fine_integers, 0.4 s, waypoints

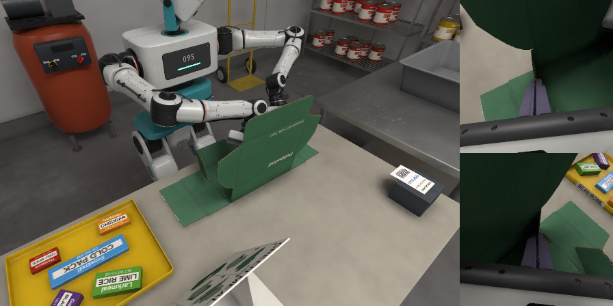R 526 -86 54, 30 -58 -76, -82 -56 10, 2. L 513 173 57, 56 -27 -79, -38 -92 4, 2. Base. Camera 999 -523 734, -58 49 -65, 64 76 1
52573,-8609,5415,23391,-11788,7864,223,51256,17310,5681,27720,-5319,9440,187,0,0,0

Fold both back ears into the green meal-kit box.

52702,-8456,5415,24165,-10848,7218,18,51562,17053,5681,27832,-5555,8409,0,-57,-8,4
